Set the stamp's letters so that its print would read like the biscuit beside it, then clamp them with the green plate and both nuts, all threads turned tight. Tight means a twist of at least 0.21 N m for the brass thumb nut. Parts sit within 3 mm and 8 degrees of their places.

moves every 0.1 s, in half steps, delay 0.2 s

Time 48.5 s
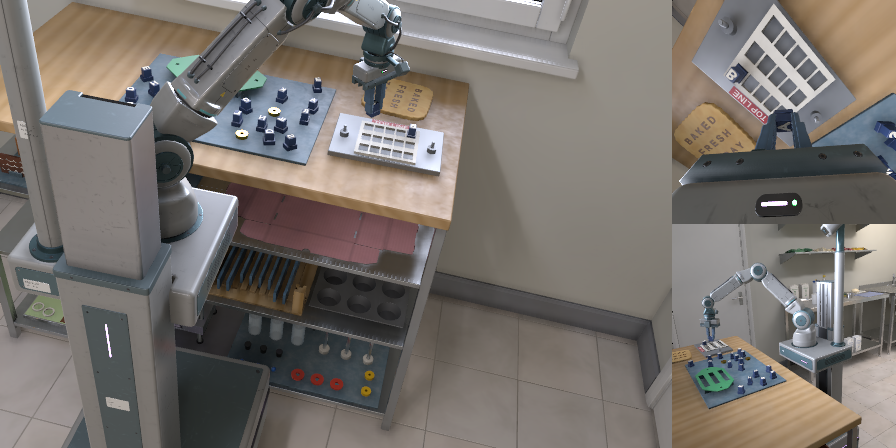C541 R551716616508600504424509436020e500619549

R539506504499460496500
R539508504499460496500
R539510504497460495500
R539508504497460495500
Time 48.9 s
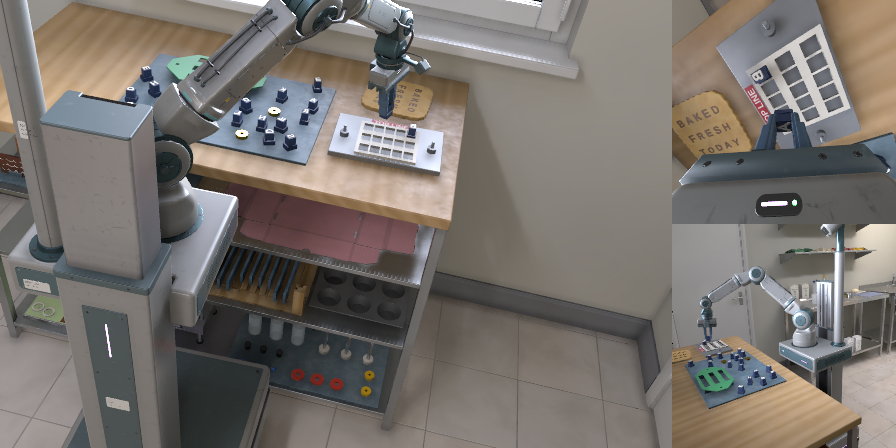C541 R560717617510599506448510415020e505624549

R534508505497464495500
R530508504497468497500
R524506504499476497500
R516504501499484497500
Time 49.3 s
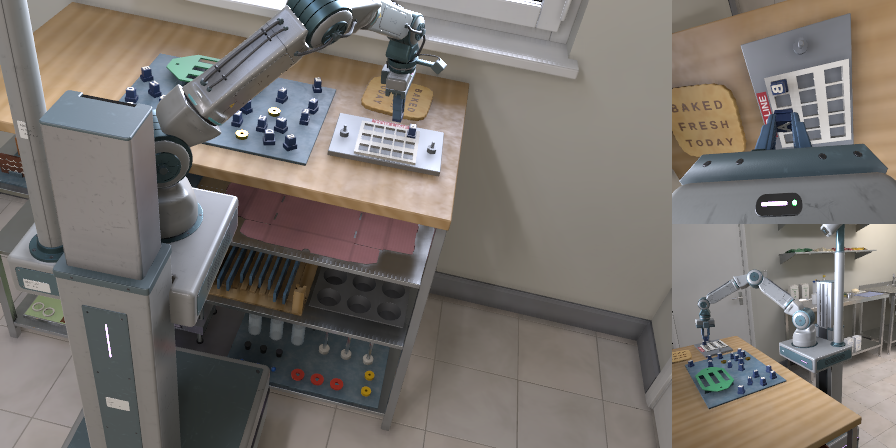C541 R568719617512599506473509404020e510629548

R508500501501492498500
hold
hold
hold
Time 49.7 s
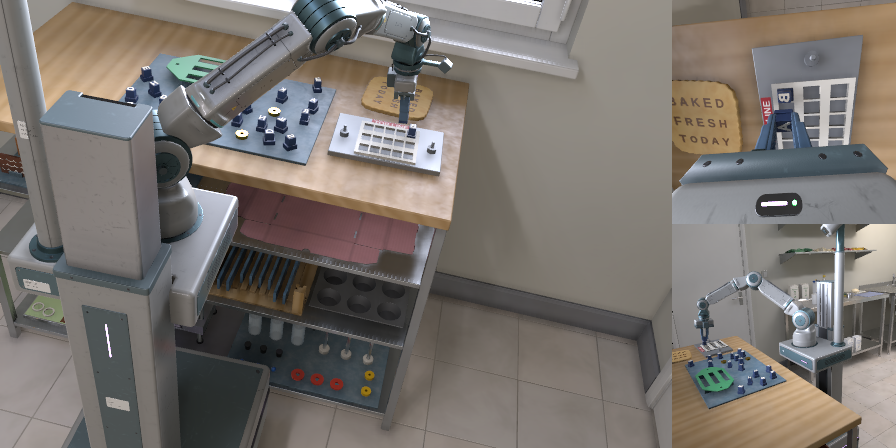C541 R571720618512599507483509402020e512632548

R500506500
R500512500
R500524500
R500530500498500499500e512516502
R500530500e514518502
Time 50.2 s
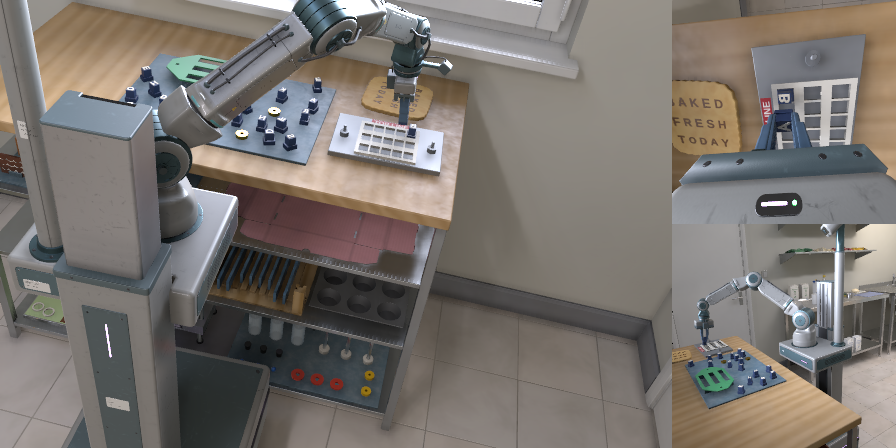C541 R571721618512599507483509402020e513633548

R501526498e508512501
R501520498e505508504
R500514500
R498506499
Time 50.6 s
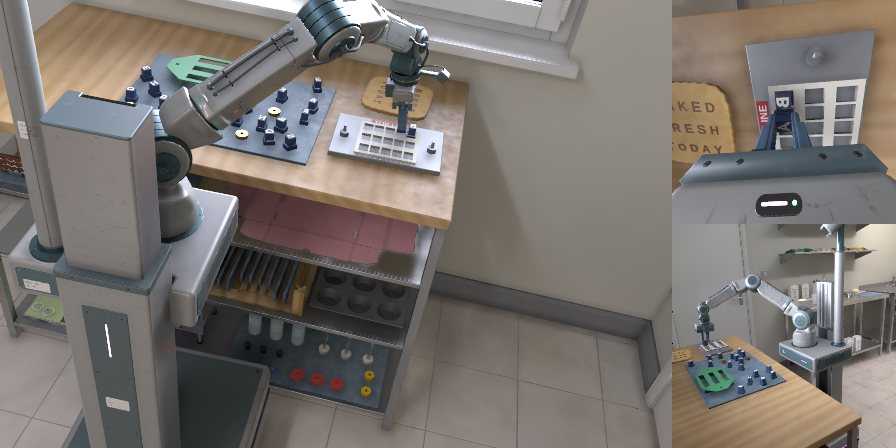C541 R571727618512599506483508402020e515635549

R495502496499500502500
R497502497497500510500
R502506501493500515500
R503510503491500516500
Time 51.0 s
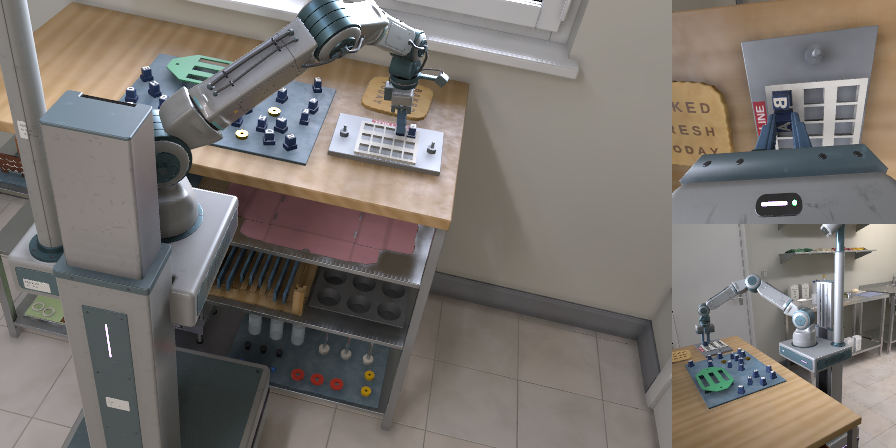C541 R570729617512599506483508402020e515636549

R501510503492500512500
R500506500496500507500
hold
hold
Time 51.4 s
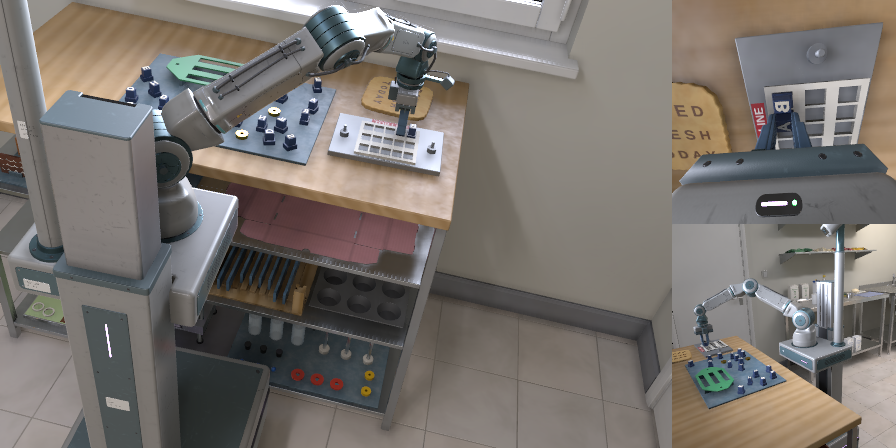C541 R571730618501600500482501402020e518643552

R502500501500500500514
hold
hold
hold
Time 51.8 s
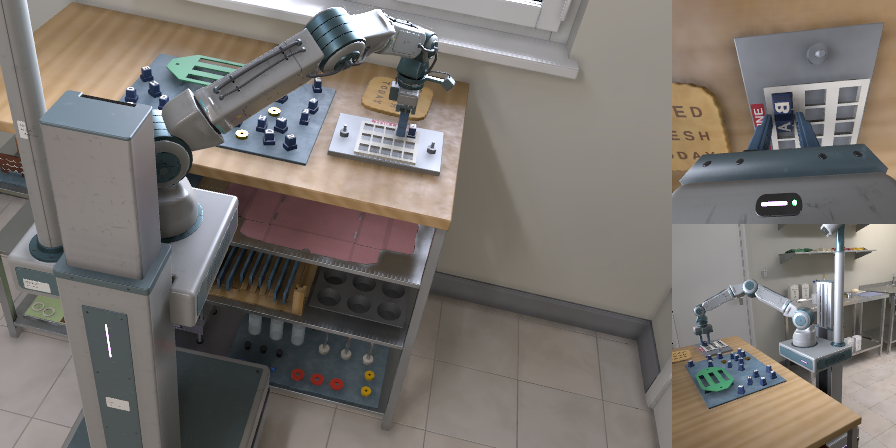C541 R571730618501600500482501402034e518643552

R498498499
R500490500
R500476500
R497452501
R488436504500504500500
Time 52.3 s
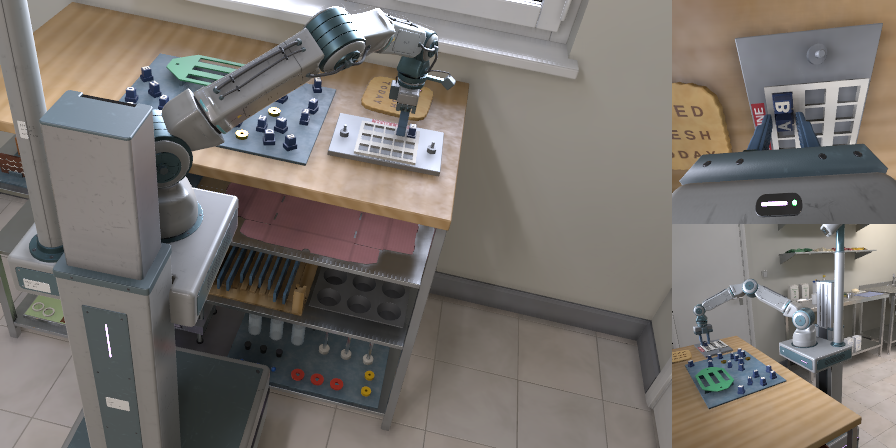C541 R571729618501600500482501402034e518643552

R456438517500508500500
R422456531499510502500
R398478542499510502500
R391492544500512500491
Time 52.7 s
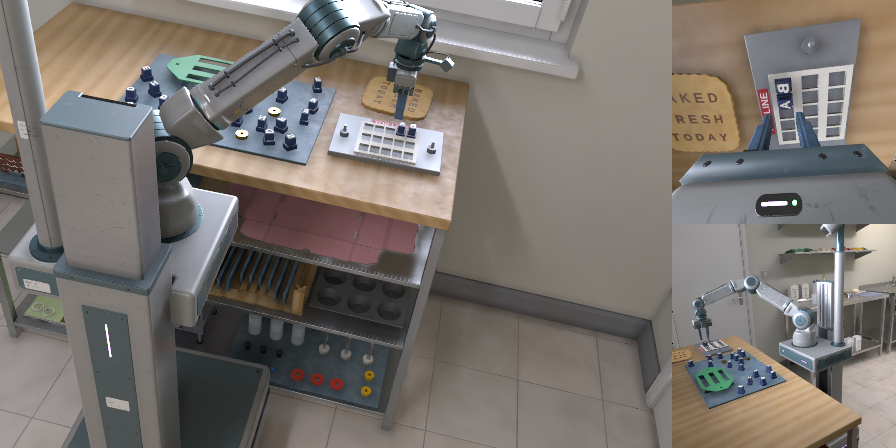C541 R566718620501600500479501402034e515637552

R389500544500512500500
R389500544500512500500
R388500546499510502500
R390500546499510502500
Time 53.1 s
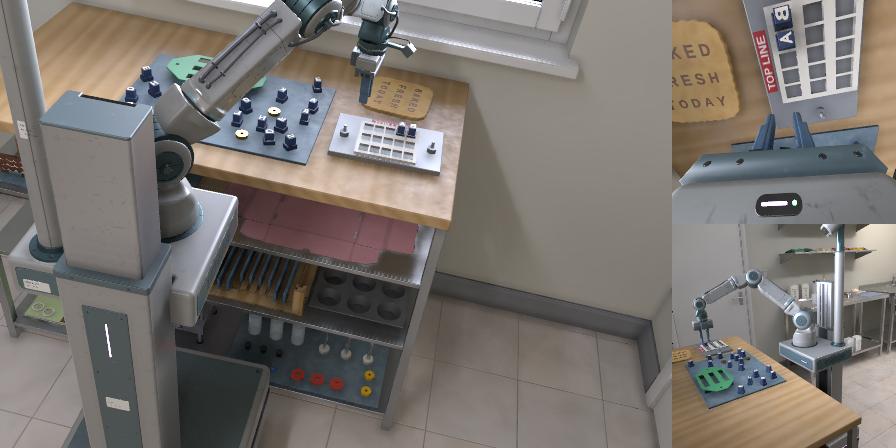C541 R543716629501600500471501404025e505628555

R388502546500512500500
R391506544500512500500e461488529
R391514544500512500500e466496533
R398524542499512502500
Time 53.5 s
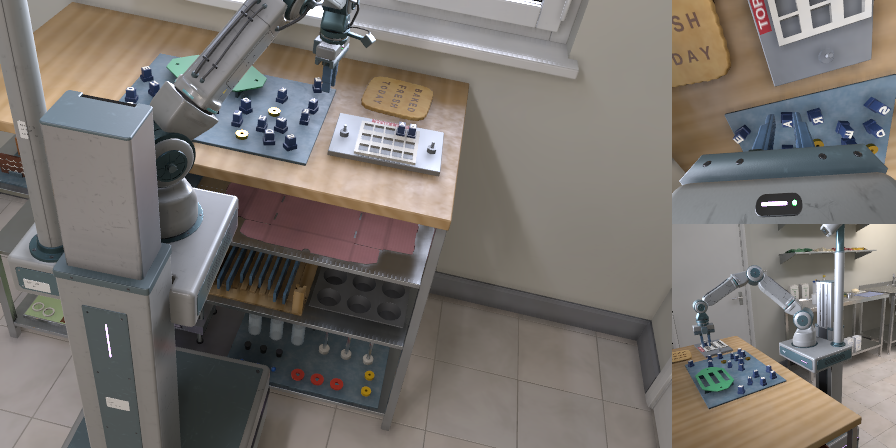C541 R524717637501600500465500406025e496623561

R410532536500510500500
R427532529500508500500
R451526520
R468518513499504502500
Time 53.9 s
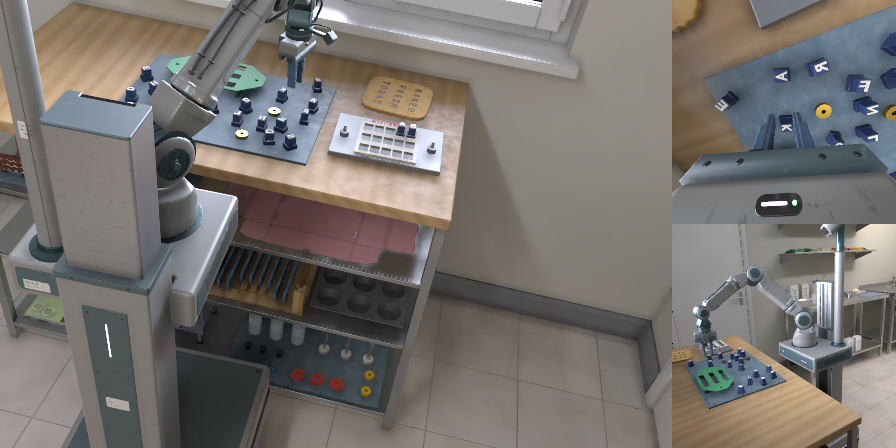C541 R501722646501600500456500410025e489623568

hold
hold
hold
R500500500
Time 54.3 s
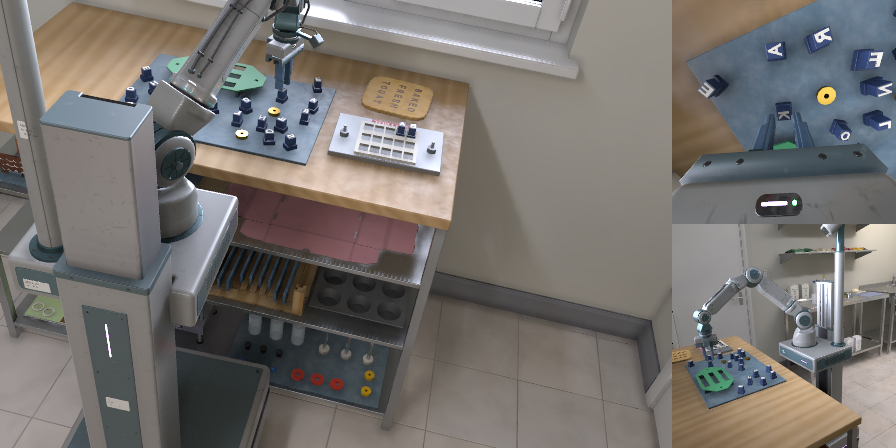C541 R495725649500600499454499411025e487624572

hold
R500508500500498500500
R501518498
R501526498500498500500
R501530498500498500500
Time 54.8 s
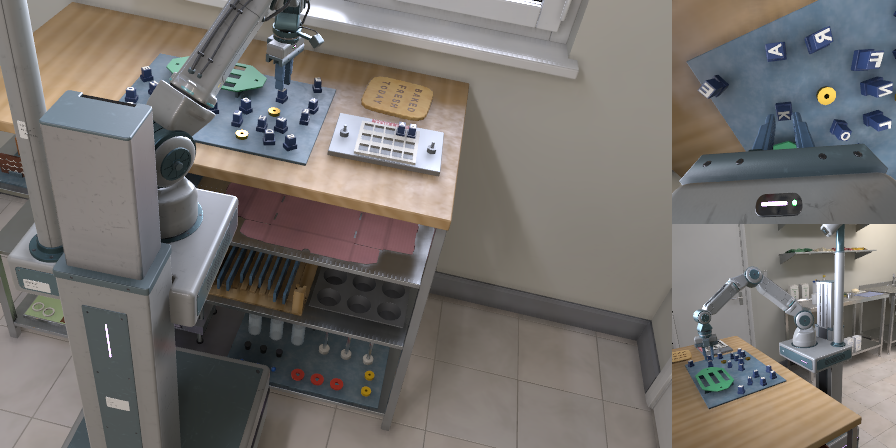C541 R495725649500600500455500411025e487625572

R500528500
R500524500500498500500
R500512500
hold
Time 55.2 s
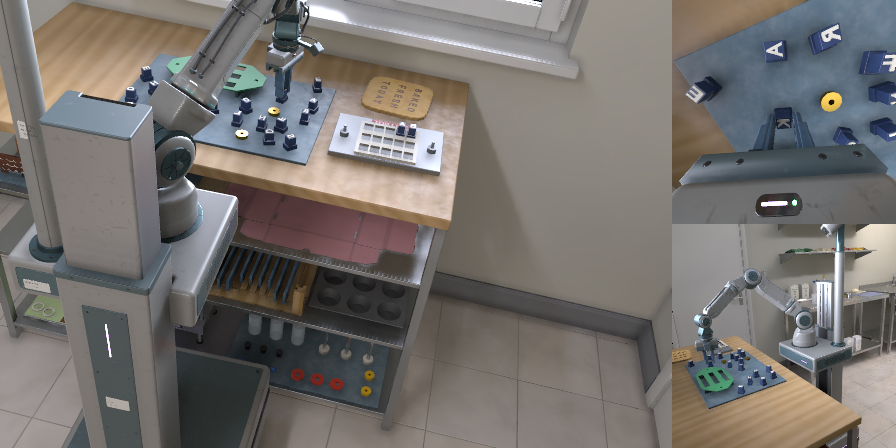C541 R496731648500600500456500410025e488627574

hold
R500502500500500500475
hold
hold
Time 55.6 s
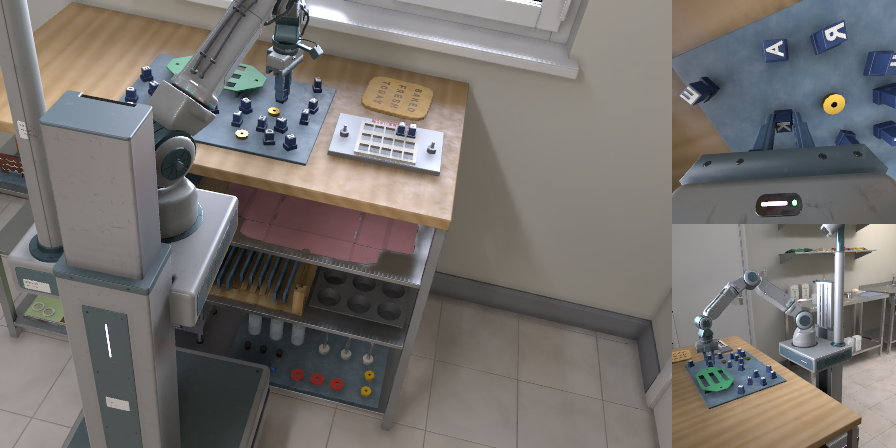C541 R496732648500600500456500410025e488627574

hold
R500496500
R500488500
R500468500
R500446500
R513430494501498498500
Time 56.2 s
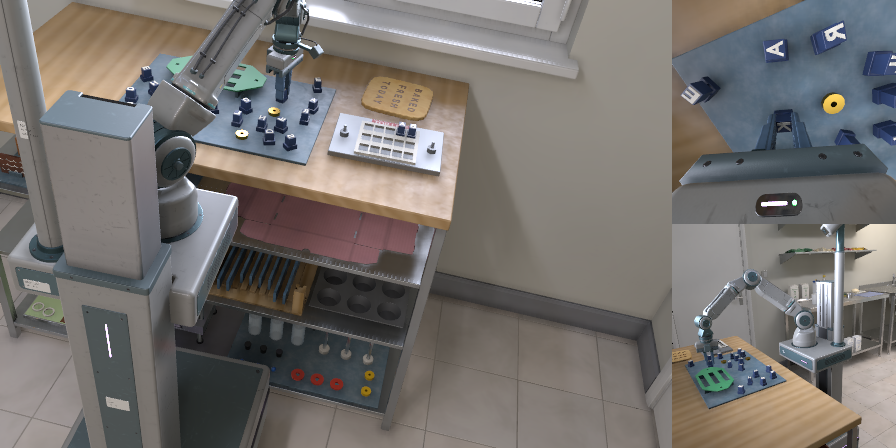C541 R496732648500600500456500410020e488627574

R537426485499492497500
R566442473497490497500
R588470463494488498500
R603492456495488496500
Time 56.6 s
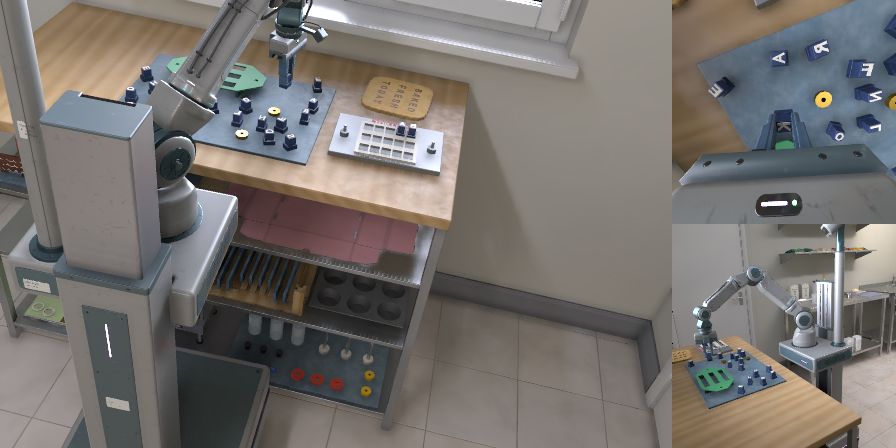C541 R498719647501600500458500409020e487622569

R606500453497488497500
R605500454497490497500
R605500454495490496500
R607502455495488496500e543520478
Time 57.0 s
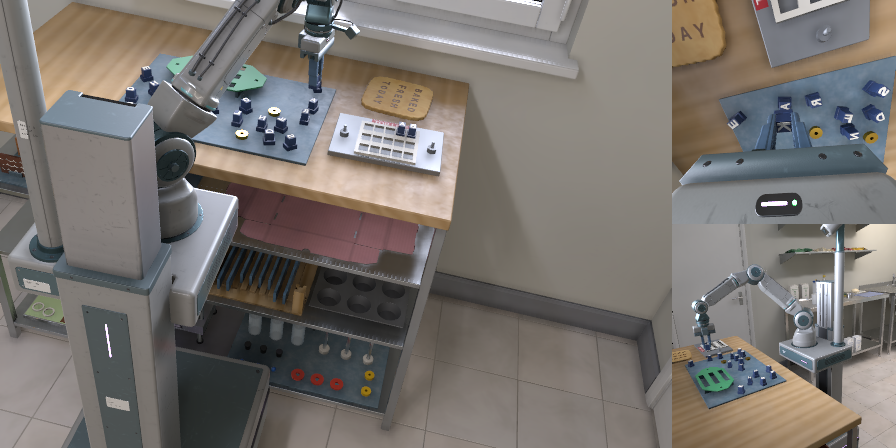C541 R518715639503600497466498406020e493622563

R605504454495488496500e544524476
R605506454495490496500
R603512456495490496500
R593514459497490497500
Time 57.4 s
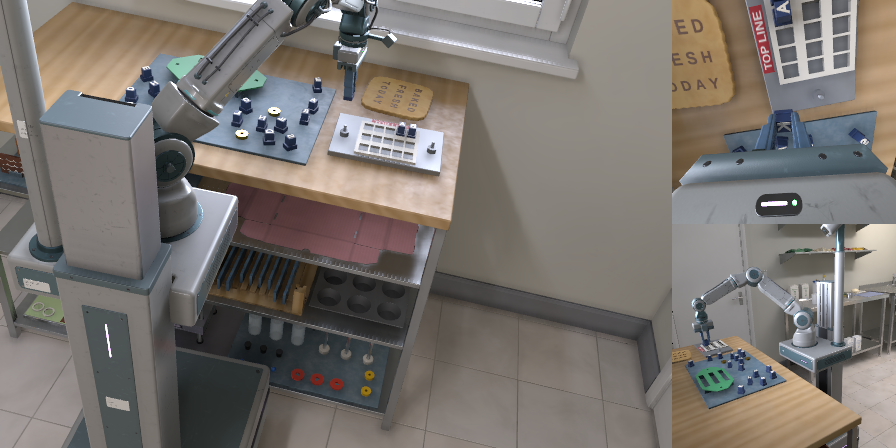C541 R540715629506600494474496404020e501626558

R581518465497490497500
R559514475
R538510485499496497500
R522506490
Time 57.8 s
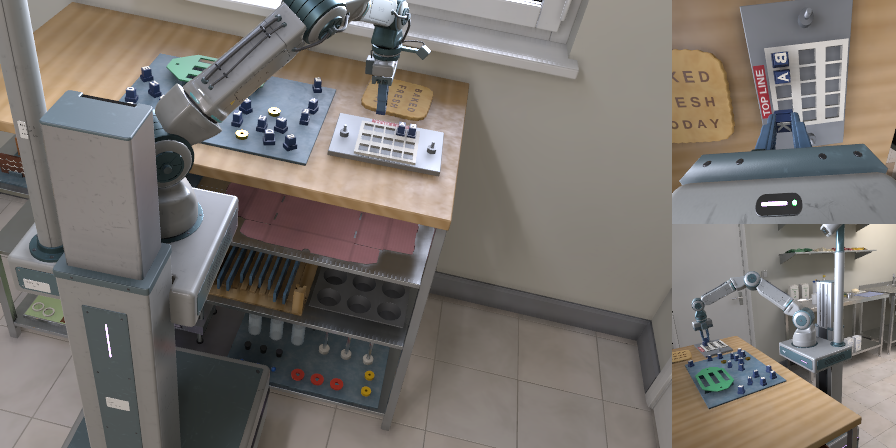C541 R557718622508599492480494402020e508632556

hold
hold
hold
hold
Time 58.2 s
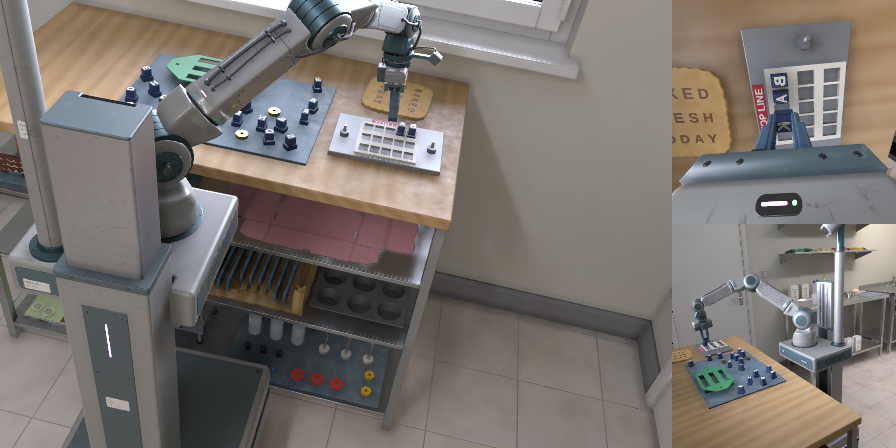C541 R564720619509599491482493402020e510634556

hold
R500504500
R500512500
R500522500
R498530499
R498530499
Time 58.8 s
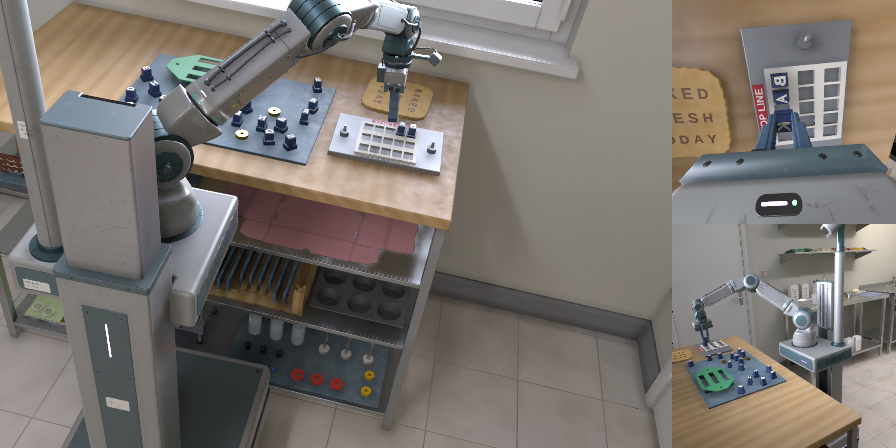C541 R564721619509599491482493402020e511635556

R498526499
R500518500
R500514500
R499508502
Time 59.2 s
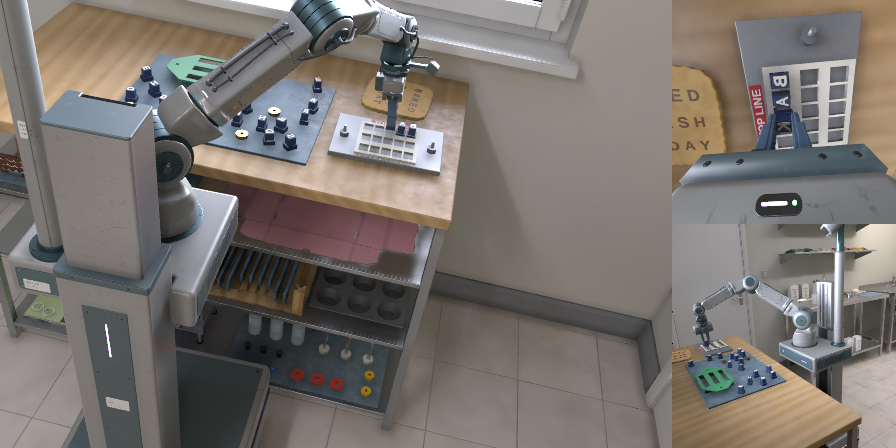C541 R564727619509599491482493402020e512637557

R496504505499500502500
R499504504506500506500
R500506500511500510500
R501510498515500513500
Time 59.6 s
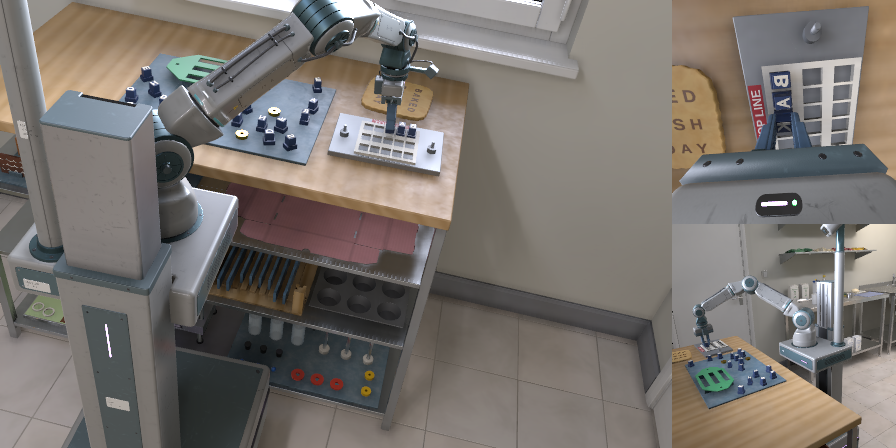C541 R564729619509599491482493402020e512638557

R501510498511498510500
hold
R500500500504500501500
hold
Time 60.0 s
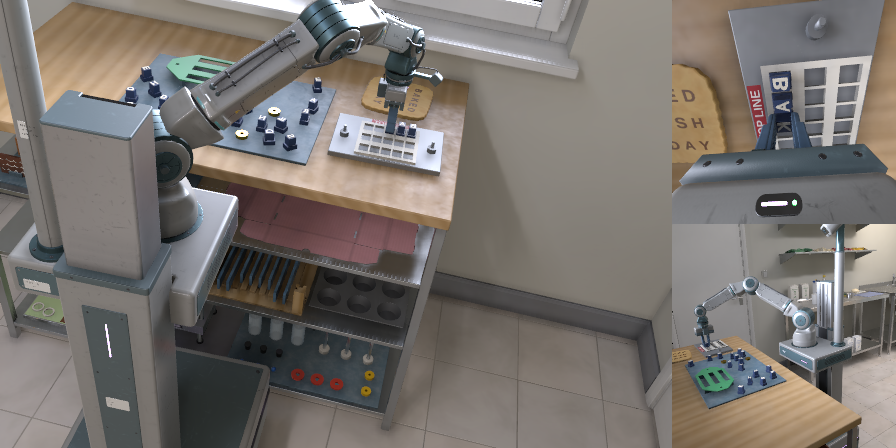C541 R564730619502600499483499402020e515639553

R500500500
R500500500500500500514
hold
hold
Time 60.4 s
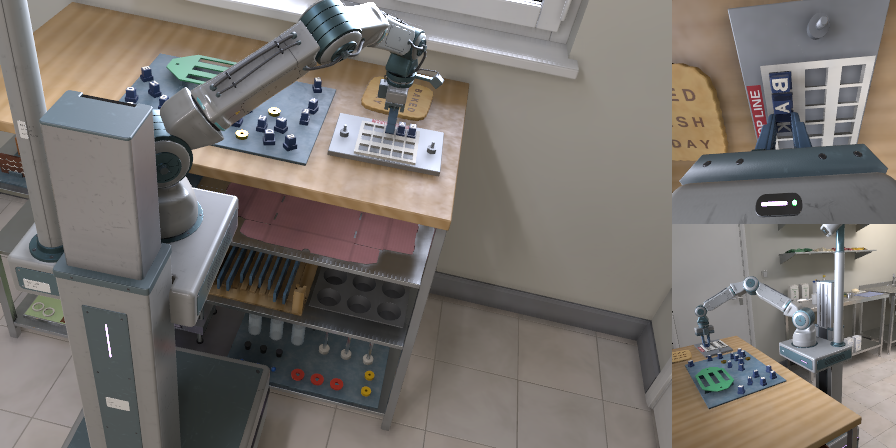C541 R564730619501600501483501402020e516639552

hold
R500498500
R500490500
R500478500
R498456499500498500500
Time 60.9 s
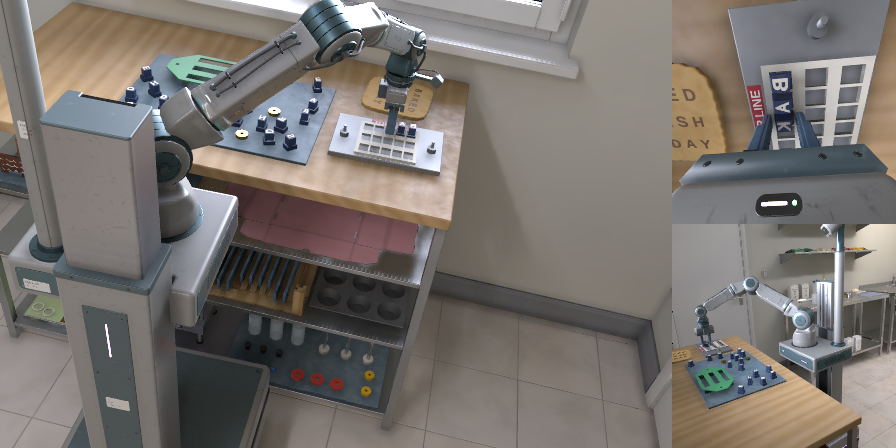C541 R564730619501600501483501402034e516639552

R494438506500496500500
R472438529500490500500
R447454554497486501500
R427476575497484501500
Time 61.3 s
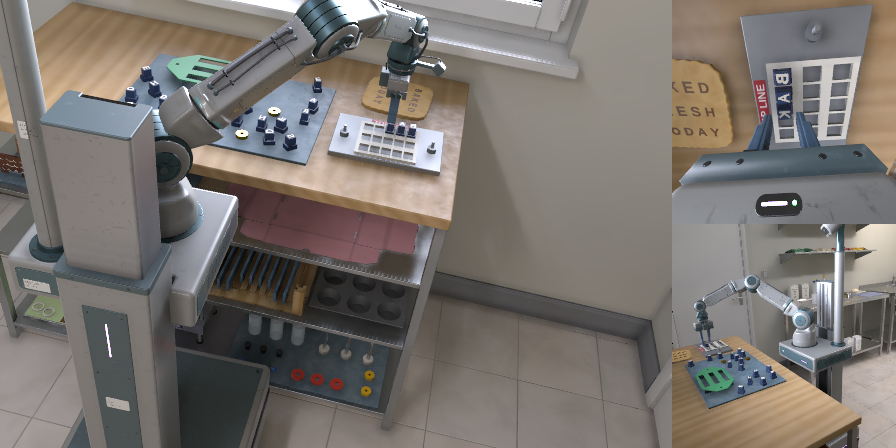C541 R563721620501600501485501401034e514636551

R423492582500484500491
R421500581500484500500
R419500581500484500500
R418504583500484500500e477520551
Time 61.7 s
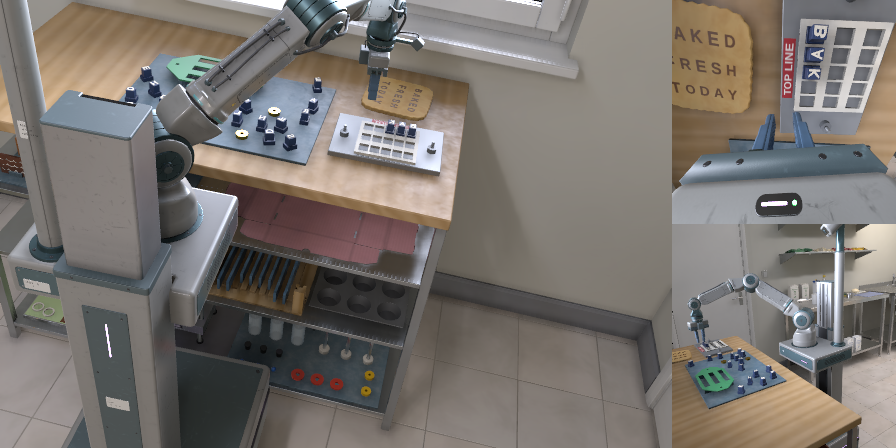C541 R549716635501600500496500400025e508634559

R420508583500484500500
R423518582500484500500
R425526576500484500500
R435532565500486500500
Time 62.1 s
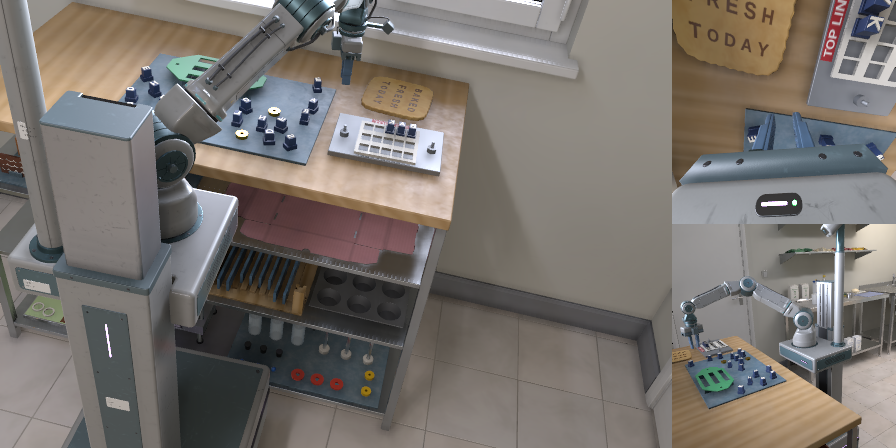C541 R535717649500600500506500400025e503638569

R449530553500488500500
R467524536502492501500
R478516522502494501500
hold
